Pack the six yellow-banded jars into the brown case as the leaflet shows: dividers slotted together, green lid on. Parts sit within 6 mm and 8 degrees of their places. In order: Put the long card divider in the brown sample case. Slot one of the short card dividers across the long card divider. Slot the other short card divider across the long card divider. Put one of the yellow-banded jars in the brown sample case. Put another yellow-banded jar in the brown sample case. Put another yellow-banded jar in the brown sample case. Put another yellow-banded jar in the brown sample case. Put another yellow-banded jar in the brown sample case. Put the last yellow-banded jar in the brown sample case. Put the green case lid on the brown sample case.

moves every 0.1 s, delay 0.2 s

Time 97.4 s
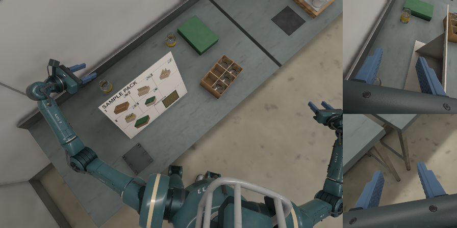C577 R674737319497564577600500504055e658720205 L405700340553557563577499436055e409702247

L488555502500495500500
L495557502499496500500
L498556501499496501500e508527494
L499554501500496501500
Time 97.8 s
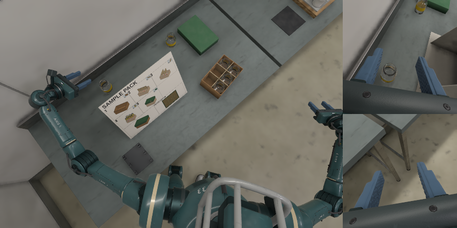C577 R674737319497564577600500504055e658720205 L396722340549557566581499441055e410710243

L500549501500497500500
L500537501500497500500
L500524501
L500512500
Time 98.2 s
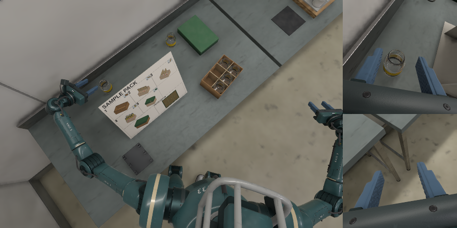C577 R674737319497564577600500504055e658720205 L396744341546557568583499445055e414719241

hold
hold
hold
L505508506499500500507
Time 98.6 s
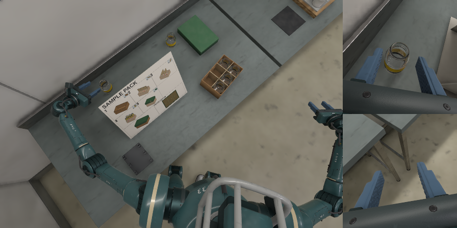C577 R674737319497564577600500504055e658720205 L396749341545557569584500446055e414720241

L509516511
L511519514
L510516514500499501500
L509514513
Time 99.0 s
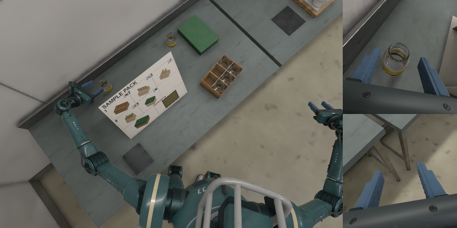C577 R674737319497564577600500504055e658720205 L399754344545558568584499446062e417721245

L508513513
L507511512
L507510511
L504506506
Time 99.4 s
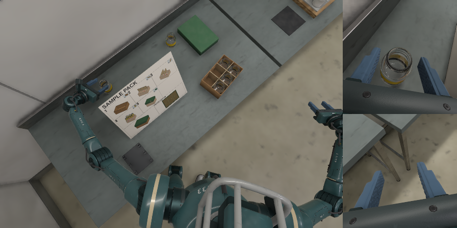C577 R674737319497564577600500504055e658720205 L403759350544558568584500446062e420722250

hold
hold
hold
L500500500500500500460
L500500500500500500460
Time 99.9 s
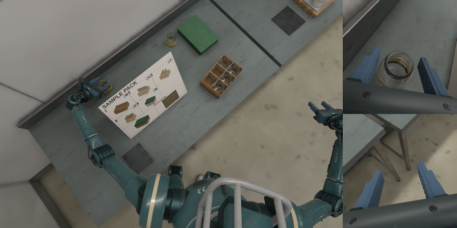C577 R674737319497564577600500504055e658720205 L404761351544558568584500446062e421722252

L500500500500500500460
L500500500500500500460
L500500500500500500460
L500500500500500500490
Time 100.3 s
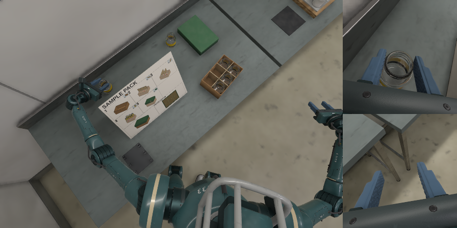C577 R674737319497564577600500504055e658720205 L404761351544558568584500446044e421722252

L500492500500501500490
L500480500500501500490
L501464500500502500500
L504453498500503500500e492490497
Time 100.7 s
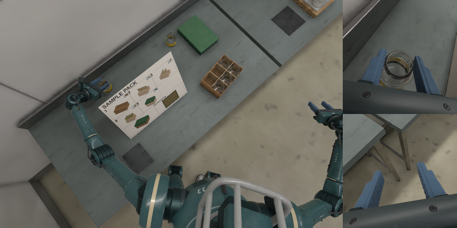C577 R674737319497564577600500504055e658720205 L404757352544558568584500445043e420721251

L507446498500504500500
L509445498500504500500
L512445498501504500500
L515445497501504499500
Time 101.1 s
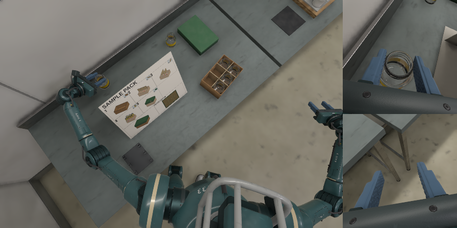C577 R674737319497564577600500504055e658720205 L406736351547559566581500441043e416716250

L518447496500504499500
L521449496500504500500
L523449496500503500500e499487507
L524449495500503500500e501486510
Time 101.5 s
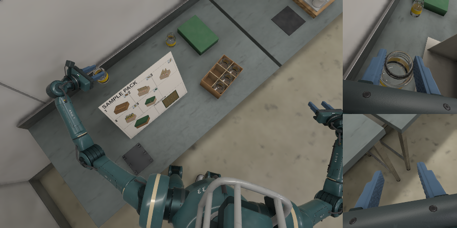C577 R674737319497564577600500504055e658720205 L414714350551559563578500437043e414709251

L526451495500504500500e503486512
L530454496500504500500
L536459497500504499500
L542464498501504499500
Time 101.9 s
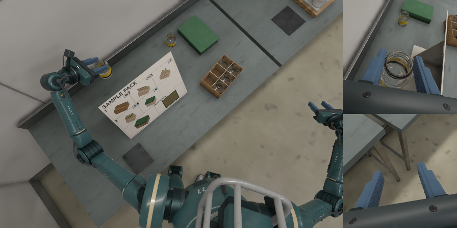C577 R674737319497564577600500504055e658721205 L425693348554559560575500434043e414703256

L547472499501504500500
L551480500500505500500
L553487501500504500500
L555493502500504500500e517505517
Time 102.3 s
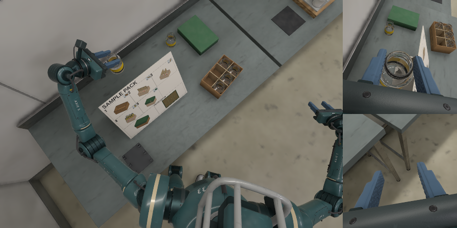C577 R674737319497564577600500504055e658721205 L445680348557559557571500429043e418700262

L556497502500504499500e520508518
L556500503500504499500
L555501503500503500500
L555500502500503500500
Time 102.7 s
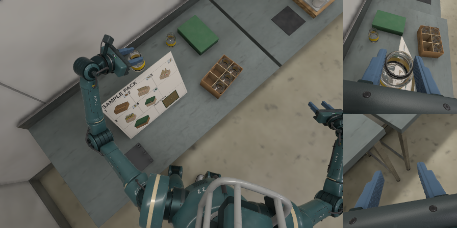C577 R674737319497564577600500504055e658720205 L468678349561558554567500425043e426702270

L556499502500504500500
L555499502500504500500
L556500502500503500500e529501518
L555500502500503499500e531502517
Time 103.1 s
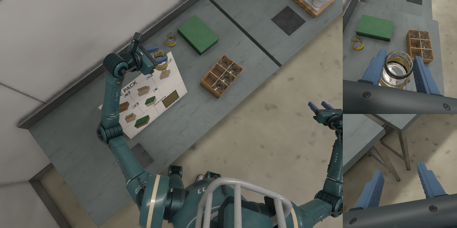C577 R674737319497564577600500504055e658720205 L492678350563559551563500422043e436702277

L555503503500504499500
L554507503500504500500
L552515504500504500500
L549523504500504500500
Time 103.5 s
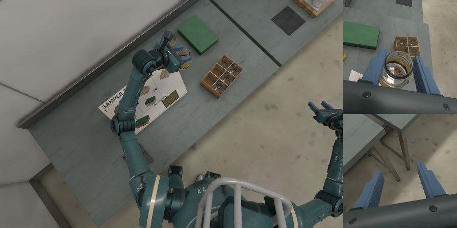C577 R674737319497564577600500504055e658720205 L516680351566559547558500419043e449703284

L542532505500504500500
L535540505500503500500
L528547505500503499500
L522550505500504499500e511527492
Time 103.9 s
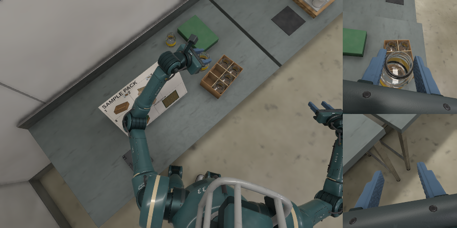C577 R674737319497564577600500504055e658720205 L535693353568559544554500416043e458708286

L518551505500504500500e511526491
L517552505500503500500
L516551505500503500500
L515548505500503500500
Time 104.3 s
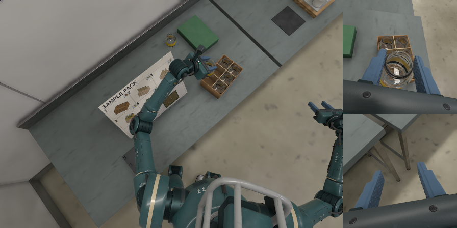C577 R674737319497564577600500504055e658720205 L544715355571558540549500413043e463719282

L512539504500502500500
L509527502
L504514501501501500500
L501505501
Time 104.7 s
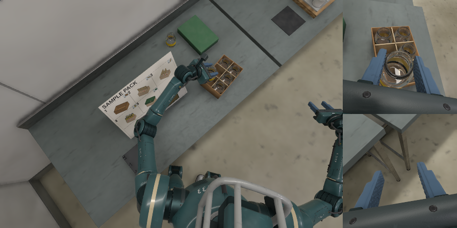C577 R674737319497564577600500504055e658720205 L549732357572558537546499411043e466724280

hold
hold
hold
hold
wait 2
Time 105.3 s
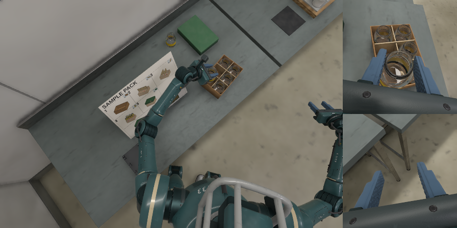C577 R674737319497564577600500504055e658720205 L549733357573558537545500411043e467725279

hold
L506509503500500506500
L511518505500500511500
L514520504499500513500
L512516502499499512500
L508511501
